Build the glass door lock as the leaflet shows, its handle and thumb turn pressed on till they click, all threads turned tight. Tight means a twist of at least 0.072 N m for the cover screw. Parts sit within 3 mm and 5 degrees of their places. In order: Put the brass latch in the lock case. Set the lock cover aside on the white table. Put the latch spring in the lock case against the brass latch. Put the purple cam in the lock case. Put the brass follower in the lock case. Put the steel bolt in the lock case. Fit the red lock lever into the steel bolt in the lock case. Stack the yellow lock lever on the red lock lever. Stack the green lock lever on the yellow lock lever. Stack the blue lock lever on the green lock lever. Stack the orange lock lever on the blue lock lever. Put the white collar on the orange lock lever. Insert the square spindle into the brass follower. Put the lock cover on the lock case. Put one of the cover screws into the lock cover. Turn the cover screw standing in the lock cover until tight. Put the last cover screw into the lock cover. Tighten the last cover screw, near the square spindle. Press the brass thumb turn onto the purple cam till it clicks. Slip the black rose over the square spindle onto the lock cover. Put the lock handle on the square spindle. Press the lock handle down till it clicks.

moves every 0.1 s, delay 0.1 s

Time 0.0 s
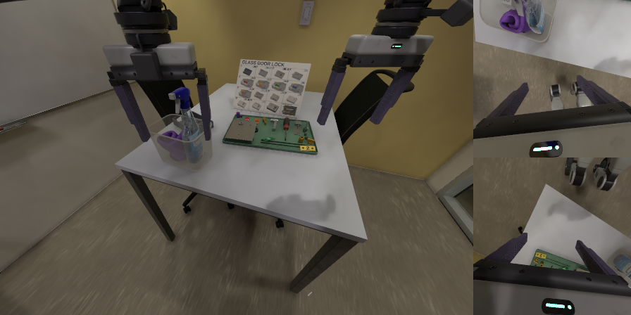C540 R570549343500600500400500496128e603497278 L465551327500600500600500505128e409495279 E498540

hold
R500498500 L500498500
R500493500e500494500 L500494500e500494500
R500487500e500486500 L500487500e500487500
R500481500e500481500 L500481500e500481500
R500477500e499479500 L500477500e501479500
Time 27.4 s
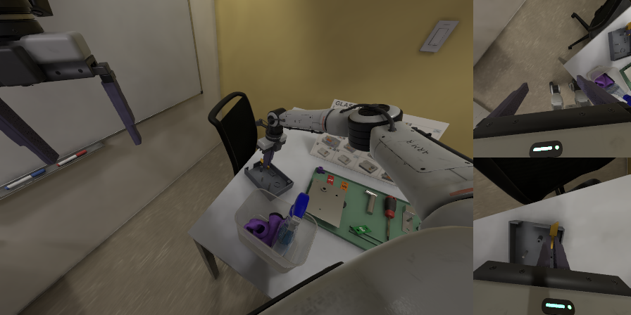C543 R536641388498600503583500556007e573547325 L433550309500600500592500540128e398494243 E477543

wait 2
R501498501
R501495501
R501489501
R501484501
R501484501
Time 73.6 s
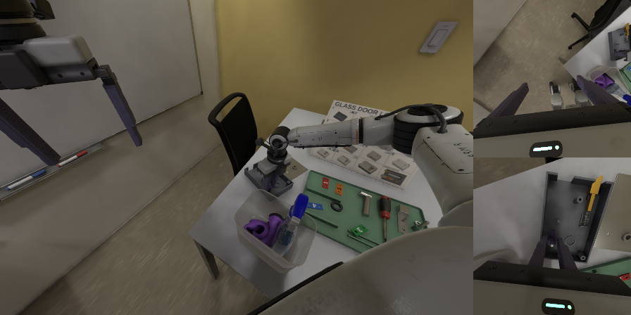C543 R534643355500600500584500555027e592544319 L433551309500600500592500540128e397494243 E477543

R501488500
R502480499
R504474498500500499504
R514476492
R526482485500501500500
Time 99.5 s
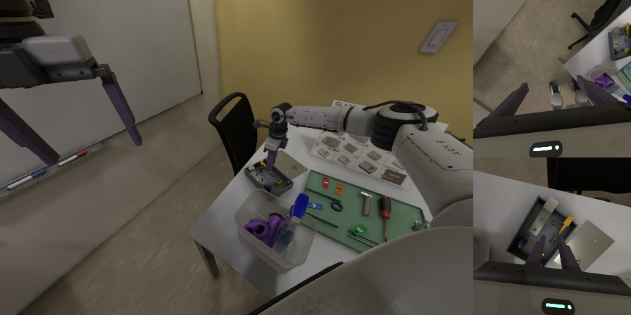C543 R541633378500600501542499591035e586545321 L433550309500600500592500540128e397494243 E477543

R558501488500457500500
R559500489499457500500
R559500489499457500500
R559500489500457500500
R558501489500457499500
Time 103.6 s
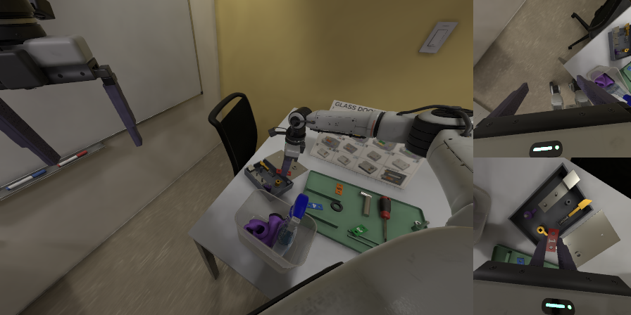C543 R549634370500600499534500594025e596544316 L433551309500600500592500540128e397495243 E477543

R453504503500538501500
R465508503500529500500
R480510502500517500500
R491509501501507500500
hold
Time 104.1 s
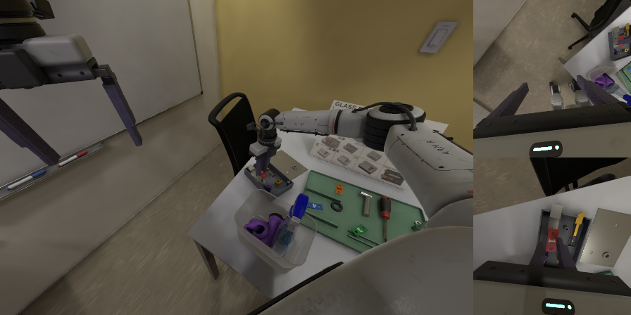C543 R527636371500600499582501558025e580546323 L433551309500600500592500540128e398494243 E477543

hold
hold
hold
R500501501500501500500
R499502501
R499503501500501500500
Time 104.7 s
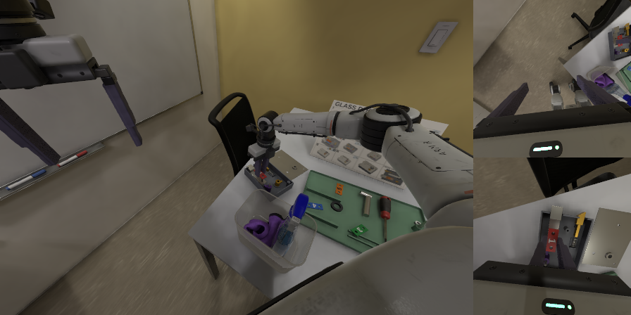C543 R526638372500600500583500556025e579547324 L433551309500600500592500540128e397494243 E477543

R500504501
R500505500
R500505500
R500505500
R500506500
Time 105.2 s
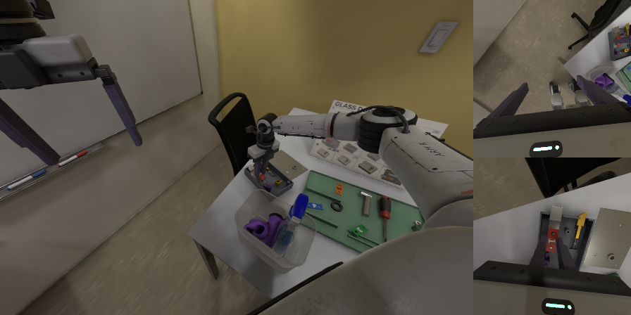C543 R526640372500600500583500555025e578548324 L433551309500600500592500540128e397495243 E477543

R500506500
R500505500
R500505500
R500505500
R500505500
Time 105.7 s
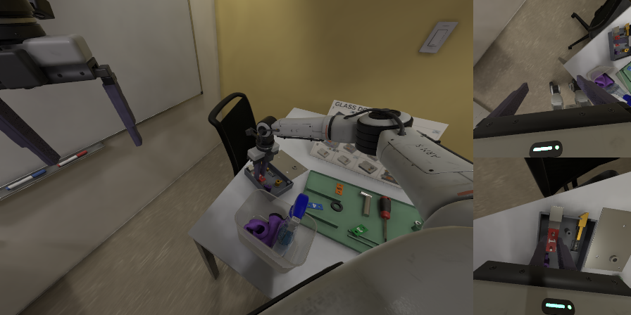C543 R526643372500600500583500555025e577549324 L433551309500600500592500540128e397494243 E477543

R500505500
R500505500
R500504500
R500503500
hold
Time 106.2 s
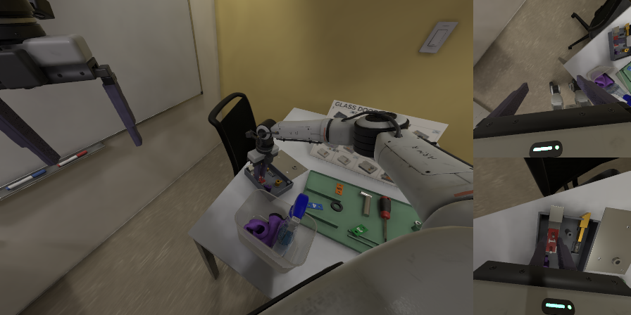C543 R526646372500600500583500555025e577551324 L433551309500600500592500540128e397494243 E477543

hold
R500501500500500500510
R500501500500500500506
hold
hold
hold
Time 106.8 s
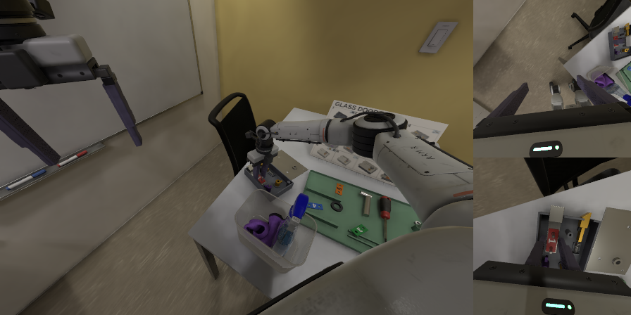C543 R526646372500600500583500555034e576551324 L433551309500600500592500540128e397495243 E477543

hold
R500497500
R500492500
R500484500
R500476500
R503472497500501500500
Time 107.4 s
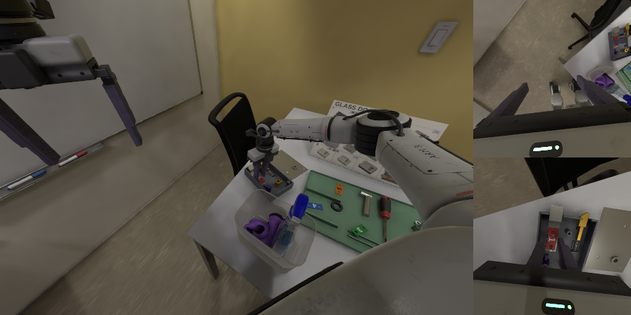C543 R526643372500600500583500555031e578549324 L433551309500600500592500540128e397494243 E477543

R508472493499503500500
R518479486499505500500
R530488476500508500500
R540496468500510500500
R544500464499512500500
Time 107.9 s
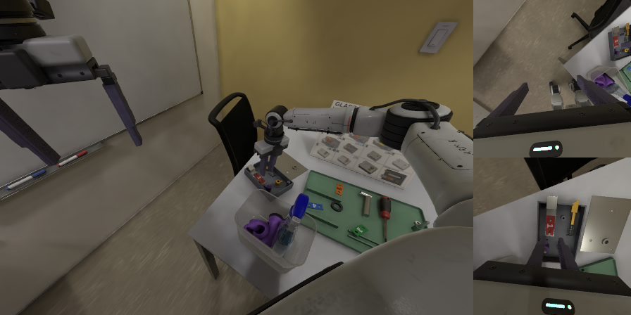C543 R534631366500600500587500549031e590543320 L433551309500600500592500540128e398495243 E477543

R546501463499512500500
R547502462499512500500
R547502462499513500500
R546502462499513500500
R546502462499512499500
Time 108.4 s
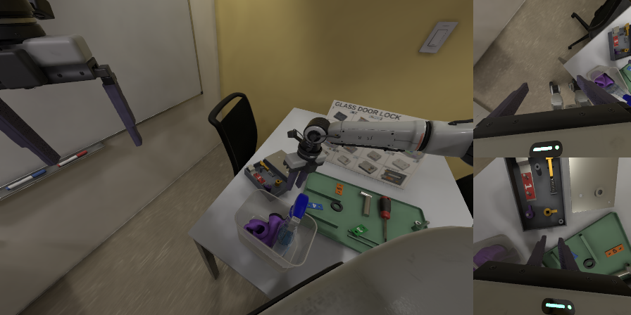C543 R559631346499600500596501528031e615541301 L433551309500600500592500540128e397495243 E477543

R546502462499512499500
R546502463499513500500
R546501463499513500500e522495444 Le500500500
R547501462499512500500e517496442
R546502463499512500500e512495441
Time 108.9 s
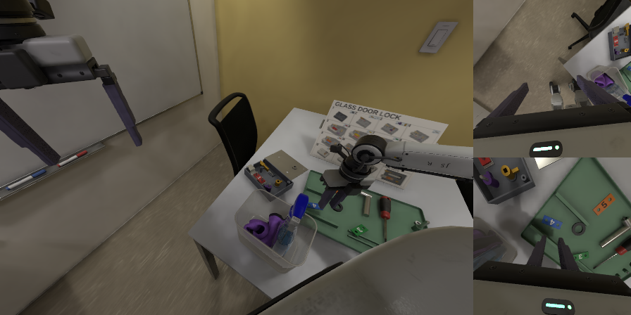C543 R584632325500600500600500504031e631538273 L433551309500600500592500540128e397495243 E477543

R547502462499513499500e507492442
R546502463500513499500e502490443
R546501463500512500500e497490446
R547501463499512500500e494490450
R547502463499513499500e491491454
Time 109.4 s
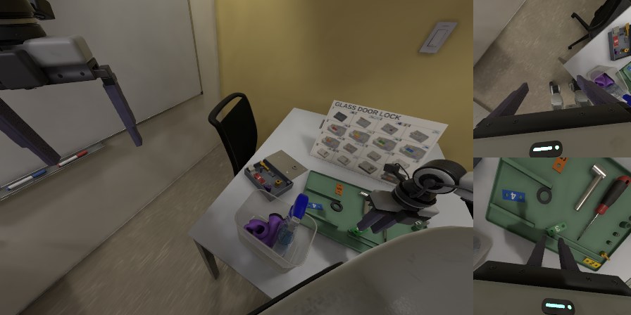C543 R609633305499600500598501481031e634534241 L433551309500600500592500540128e397495243 E477543

R546502463500513499500e488493458
R546502463500512500500e487493463
R544502464500511500500e489481476
R538506469499510500500e494474494
R529511477499508499500e499477507
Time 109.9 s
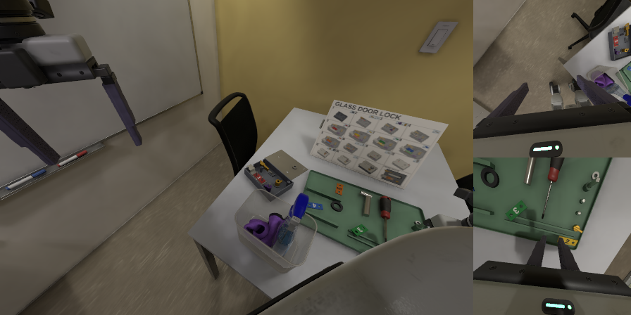C543 R634634285499600500591501459031e628528220 L433550309500600500592500540128e397495243 E477543

R518513487500505499500e502485513
R508511494e503493513
R502508498e502497508
hold
hold
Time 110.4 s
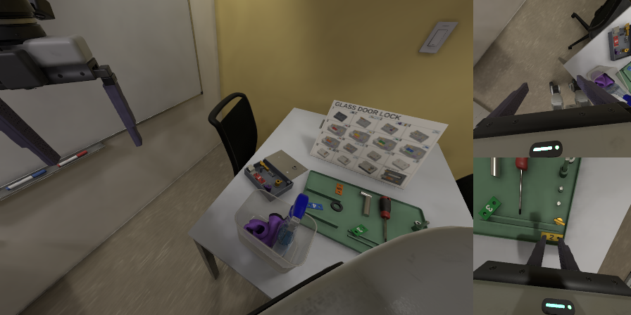C543 R643639278499600500587500451031e629521225 L433551309500600500592500540128e397495243 E477543

R499500501
hold
hold
R499504500
R499509500
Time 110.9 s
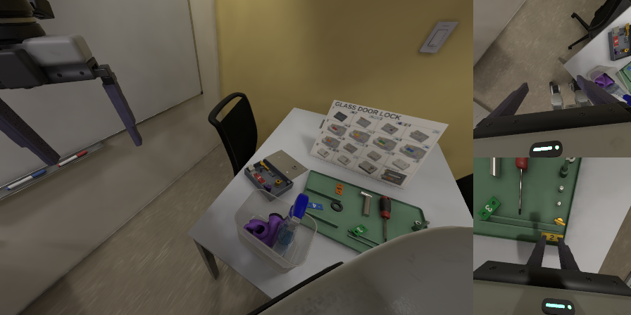C543 R643639278500600500587500451031e629521225 L433550309500600500592500540128e397495243 E477543

R499512500
R499512500
R499510500500501499500
R499508499
R499506499
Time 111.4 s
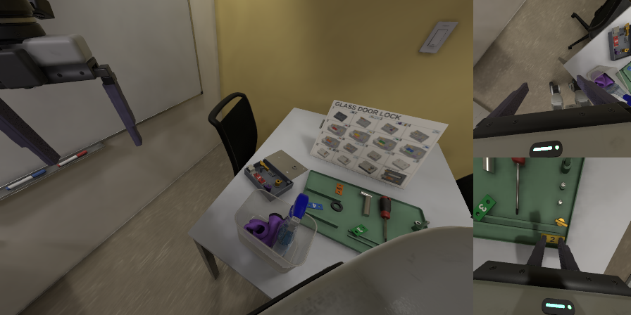C543 R642645278500600500587500451031e630523228 L433550309500600500592500540128e397495243 E477543

R499506498
R500506499
R500503499
hold
hold
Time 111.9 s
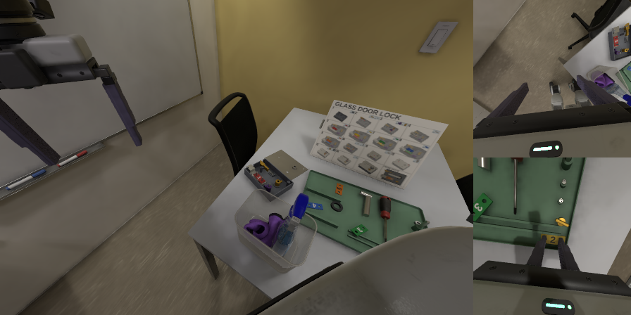C543 R642647278501600500587500451031e631524229 L433551309500600500592500540128e397495243 E477543

R498502500
R496502501
R493502503
R493502504e501503502
R492502504
R492502504
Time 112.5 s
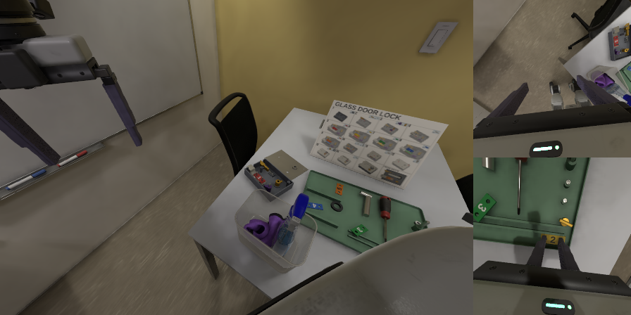C543 R640647279501600500587500451031e631524229 L433551309500600500592500540128e398495243 E477543

R494502504
R495501503
R496496502
R499491501500500500540
R500486500500500500540
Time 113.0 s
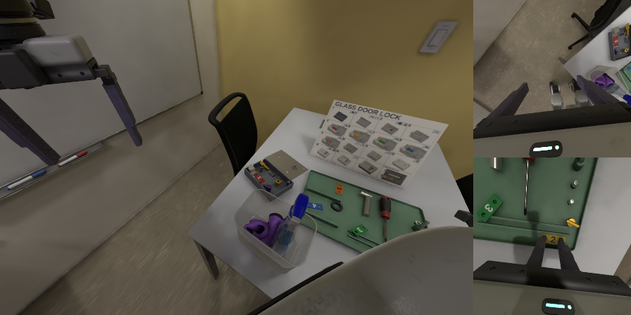C543 R637647280500600500587500451031e631524230 L433551309500600500592500540128e397495243 E477543

R500486500500500500540
R500492500500500500540
R500498500500500500522
hold
R500500500
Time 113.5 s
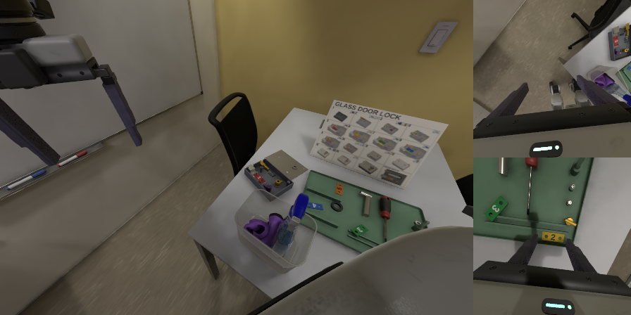C543 R637642281501600500587500451074e630521228 L433550309500600500592500540128e397495243 E477543

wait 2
R501504500
R502508500499499501500
R502512500e503508503
R501514500
R500511500
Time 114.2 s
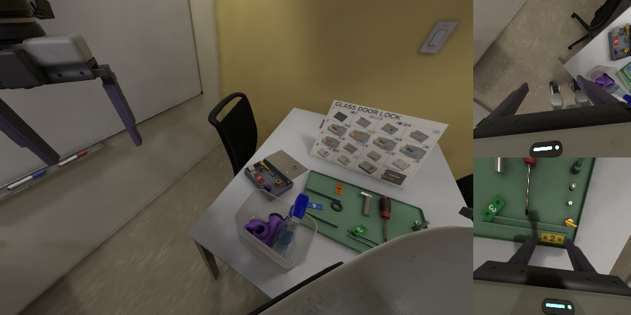C543 R637645280500600499587500451074e631523229 L433550309500600500592500540128e397495243 E477543

R500506500500500500480
R500503500
R500501500
hold
hold
